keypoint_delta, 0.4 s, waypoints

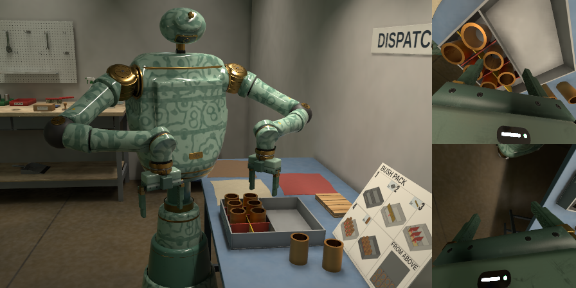R -158 479 1088, 0 100 0, 84 0 54, 110. L 177 494 1306, 0 100 0, 77 0 -64, 85. Base. Camera 634, 0 24 97, 100 -1 0

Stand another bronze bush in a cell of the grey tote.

B515492500
